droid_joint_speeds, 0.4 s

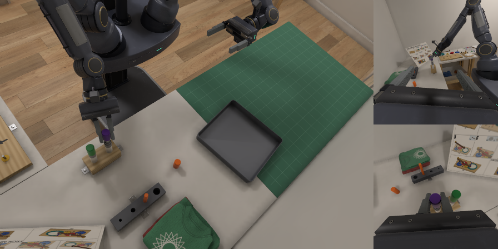R joints 47 10 25 125 46 -17 115, 473 -406 948, 70 -26 -66, -35 -94 0, 24. L joints 9 28 1 95 60 86 44, 457 78 1099, -10 -99 -11, -97 12 -22, 110. Torso joints 474. Base. Camera 816 -561 1726, -25 44 -86, 65 73 18

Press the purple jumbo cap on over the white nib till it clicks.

[0.08, 0.07, 0.06, 0.03, -0.21, -0.07, 0.17, 1.00, 0.00, 0.00, 0.00, 0.00, 0.00, 0.00, 0.00, 0.00, 0.000, 0.000, 0.000, 0.000]
